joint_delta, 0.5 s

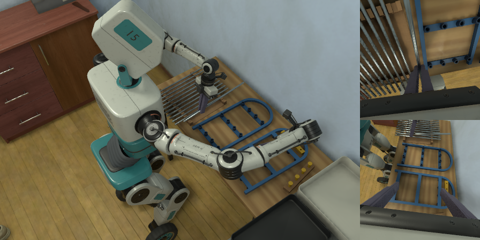R joints 110 68 -107 60 128 -98 -92, 477 -444 961, 2 54 -84, 100 -4 0, 128. L joints 85 10 -95 82 102 -86 69, 394 -19 802, -27 -5 -96, -3 -100 6, 8. Torso joints 285. Base. Camera -246 -1008 2189, 29 56 -78, 84 -54 -8

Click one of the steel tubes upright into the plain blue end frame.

R501500500500500499501500 L557489511539391592462492 T499 B500500500
